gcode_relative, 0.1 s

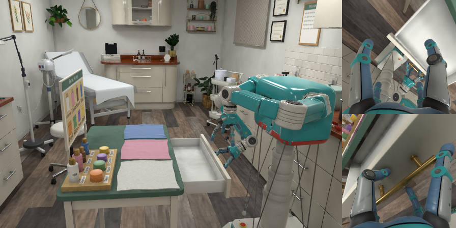R 389 -2 739, 86 1 -51, -51 1 -86, 50, tips 0 -32 123, 95 0 110, 0 32 123, -95 0 110. L 429 216 965, 0 -1 -100, 100 0 0, 126, tips 0 73 123, 73 0 123, 0 -73 123, -73 0 123. Base. Camera 838 1331 1426, -12 -95 -29, -99 12 2

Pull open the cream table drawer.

T1 G91 G1 X-2.9 Y0.0 Z1.4 A0.0 B0.0 C0.0 S54.5
